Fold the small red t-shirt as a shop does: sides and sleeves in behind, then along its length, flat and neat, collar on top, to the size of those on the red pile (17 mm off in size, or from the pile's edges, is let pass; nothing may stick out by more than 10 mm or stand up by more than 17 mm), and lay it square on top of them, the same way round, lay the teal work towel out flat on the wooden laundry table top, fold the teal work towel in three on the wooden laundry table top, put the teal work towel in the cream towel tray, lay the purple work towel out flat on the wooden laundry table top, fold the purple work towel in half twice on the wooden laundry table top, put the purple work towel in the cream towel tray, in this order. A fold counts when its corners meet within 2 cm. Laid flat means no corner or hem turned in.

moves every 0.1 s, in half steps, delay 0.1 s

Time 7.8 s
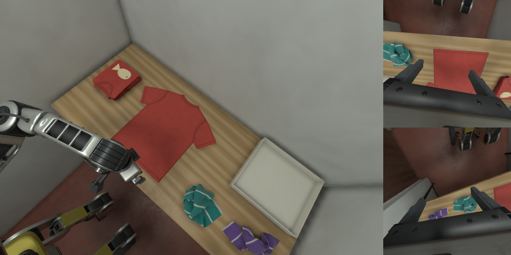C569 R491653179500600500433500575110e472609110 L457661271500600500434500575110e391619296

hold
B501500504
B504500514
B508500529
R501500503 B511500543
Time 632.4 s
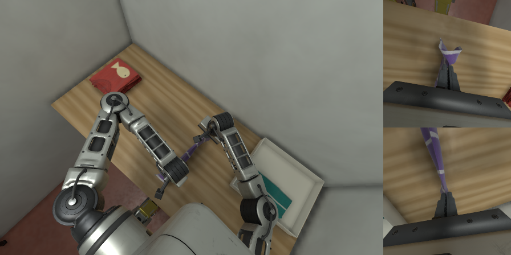C569 R526690312488599510427484567002e557641238 L487690270485599506428485567002e444638316

R480494530504496505500 L486494522504496505500e482486504
R479494527504494505500 L485496519503496504500e482478504
R481498524 L488498519503496504500e485482503
R484498521504496502500 L489498517504496502500e488482501
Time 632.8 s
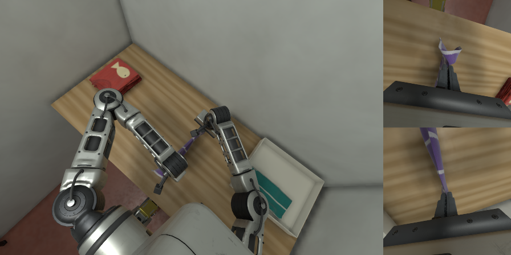C569 R522689318484598512425480564002e550639241 L484689274482598508426481564002e441634317

R491500513
hold
R500500500 L500500500
hold
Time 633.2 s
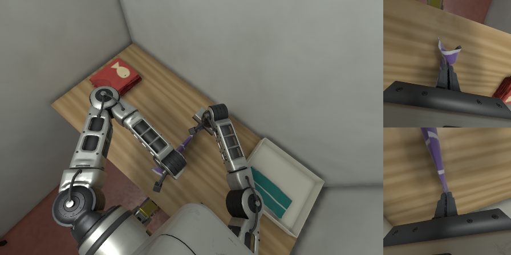C569 R520689320484598513425479562002e546637243 L483689276481598509425479563002e439632317

hold
hold
hold
hold
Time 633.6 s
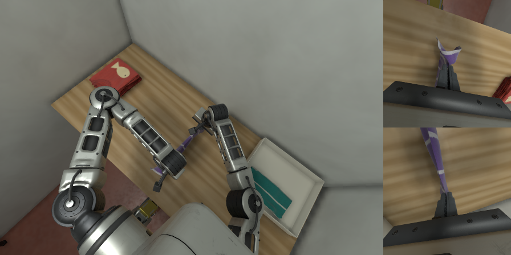C569 R520689320484598513425479562002e546637243 L483688276481598509425479563002e438632317

hold
hold
hold
hold
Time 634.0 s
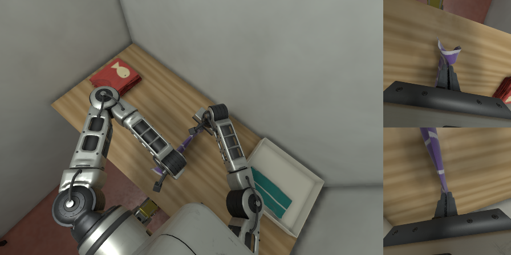C569 R520689320484598513425479562002e546638243 L483688276481598509425479563002e438632317

hold
hold
hold
hold
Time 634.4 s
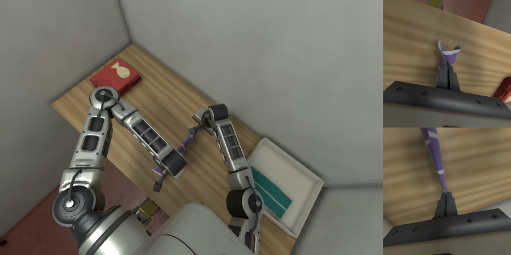C569 R520689320484598513425479562002e546638243 L483689276481598509425479563002e438632317

hold
hold
hold
hold
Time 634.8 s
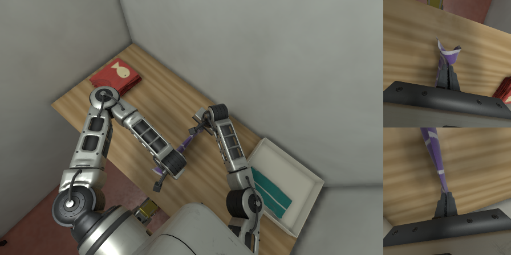C569 R520689320484598513425479562002e546638243 L483689276481598509425479563002e439632317

hold
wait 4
R501506498 L503506499
R505510496 L506512497
R507514495 L507516495
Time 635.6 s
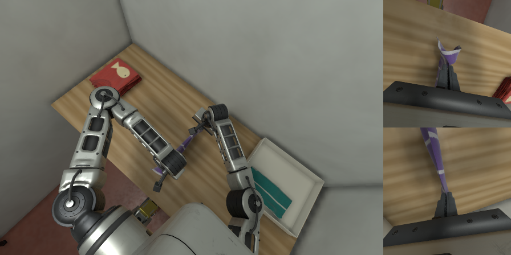C569 R520689320484598513425479562002e546638243 L483689276481598509425480563002e439632317

R507516495 L507516495501500503500
R508518493501500503500 L508516493
R511518492 L511518492502500501500
R513518489 L515518490502500501500
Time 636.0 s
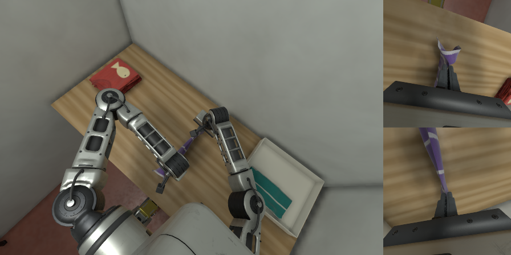C569 R522693319483598514425478562002e548640241 L485692275480597509426478563002e442634317

R514518487501500503500 L515518488504500502500
R516516486503500504500 L516518486505500503500
R519516485504500505500 L519516485504500505500
R520518483504500505500 L520516483504500505500
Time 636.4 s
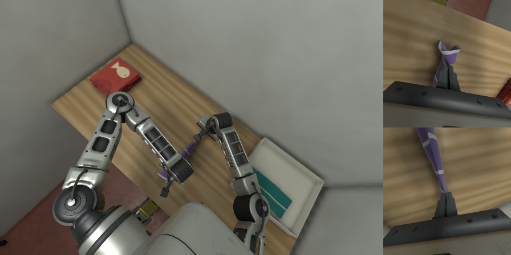C569 R525696316481597515425476562002e554644239 L488696272478597512426476563002e449637316

R523520483503500506500 L521518482505500503500e549498489
R521520482503500506500 L521520482505500503500e551488489
R521520482506500505500 L523520483504500505500e551496484
R520522483506500505500 L520522483504500505500
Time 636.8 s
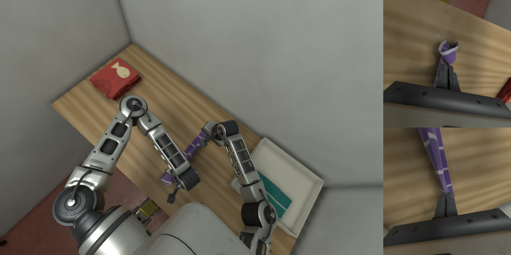C569 R529700313477596518427471561002e561648233 L493701268475596516427471562002e459637314

R522524484503500506500 L520522483505500503500
R520522483503498506500 L520522483505500503500
R521522482504500505500 L521524482506500505500
R521522482504500505500 L521524482506500505500
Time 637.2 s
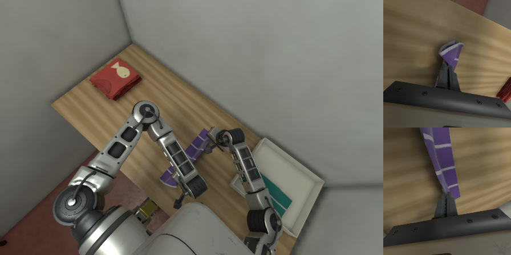C569 R533705309474594521428466560002e566653227 L497705265473594519428467561002e468640310

R520524483504500505500 L520522483504502505500
R520522483503500506500 L520520483504502505500e536502478
R520520483503500506500 L520520483505500503500e542488477
R519518485504500505500 L520518483505500503500e538494475
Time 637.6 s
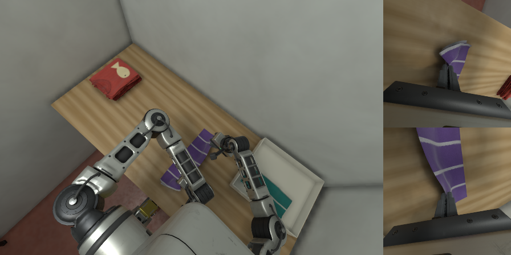C569 R538710305470592524429461559002e571657221 L502710261468592523430461559002e477643304

R519518485504500505500 L520518483505500503500e531506476
R519518485504500505500 L517518484504500502500
R517518484503500504500 L516516486504500502500
R516514486503500504500 L515514488504500502500
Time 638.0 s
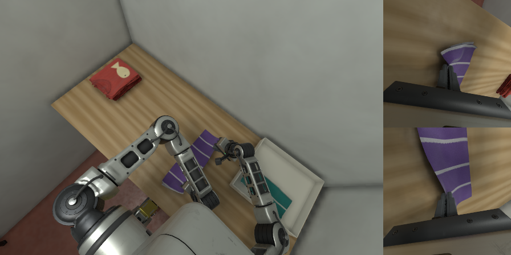C569 R543714302466590527430457557002e574660216 L506714257466590527430457558002e484643299

R515512490 L515514488503500504500
R513514489501500503500 L513514489
R512512490501500503500 L512512490502500501500
R511510492502500501500 L511510492502500501500
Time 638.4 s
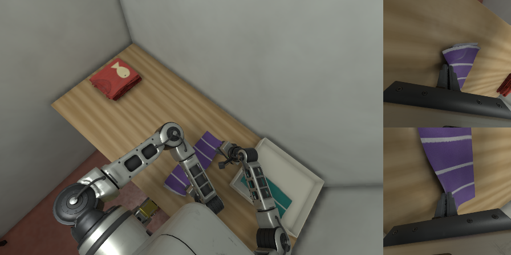C569 R546717299465589528431455557002e575661212 L509717255464589528431455557002e488645294

R508510493502500501500 L508508493502500501500
R505506496 L505504496
hold
R500500500
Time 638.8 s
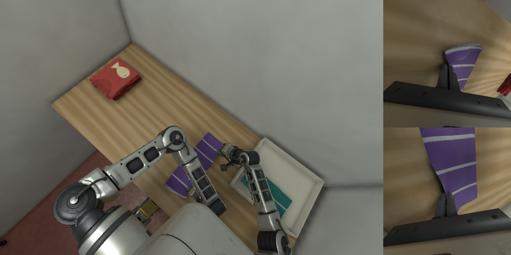C569 R548719298464588529432453556002e576662210 L511719253464588529432453556002e490647292

hold
R500500500500500500510 L500500500500500500510
R501500498500500500508 L501500498500500500508
R503500499500500500506 L503500499500500500508
R504498497 L504500497
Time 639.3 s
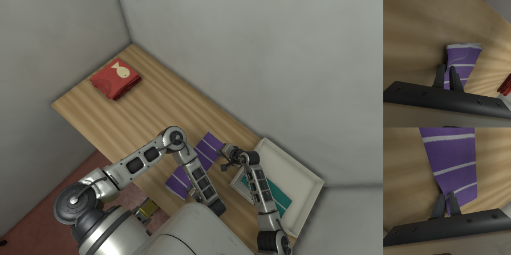C569 R548719297464589529432453556010e576662210 L511719253464589529432454556011e490647292

R505496496 L505498496
R505496496 L505496494
R507496495 L507494495
R508494493498500499500 L507494495
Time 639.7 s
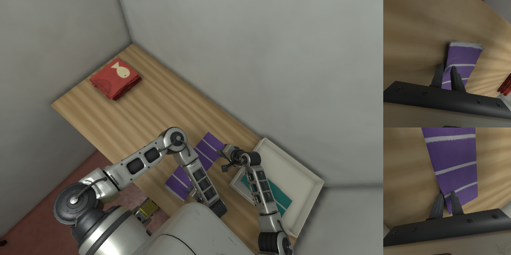C569 R549719297464588529432453556018e577662210 L512719252464589529432454556018e491647291

R511492492497500496503 L509494491496500498503
R509490491496500495500 L511490492496500495500
R510486489495500493500 L511484492495500493500
R510478494493500492500e504490502 L508478493493500492500
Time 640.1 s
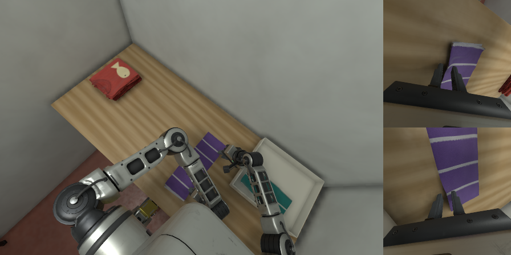C569 R551717295466590528431456557021e578661209 L514717251465590528431456557021e492646290

R506472497491500491503 L505472496492500489503
R500468500490500488500 L503466499490500488500
R497466501490500485500 L499466502489500487500
R497476501 L499478502
